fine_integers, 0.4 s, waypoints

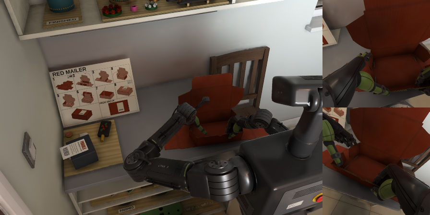R 415 -40 833, -2 38 -93, 99 -9 -5, 0, tips 16 35 123, 20 47 123, 3 48 124, -13 48 121, -27 48 109. L 470 94 866, -20 -45 -87, -96 -9 27, 96, tips 26 -2 126, 25 -135 103, 4 -131 108, -13 -131 105, -31 -125 83. Base. Camera -335 487 1794, 72 -19 -66, -29 -96 -3
41532,-4032,83327,-20935,-18952,-3526,0,1568,3500,12280,1983,4695,12294,258,4785,12395,-1278,4796,12116,-2705,4759,10882,46982,9408,86580,20040,-17220,1958,9600,2571,-181,12586,2539,-13456,10319,373,-13055,10786,-1271,-13062,10478,-3073,-12518,8318,0,0,0

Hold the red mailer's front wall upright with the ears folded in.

41764,-4129,82934,-20718,-18370,-2624,0,1857,6423,10956,1955,3283,11513,519,3790,11793,-1197,4451,11946,-2771,4843,10955,46206,9477,85464,19994,-17267,1772,9600,2581,-205,12591,2116,-12998,10714,418,-13025,10876,-1267,-13077,10469,-3041,-12509,8337,1,-47,1
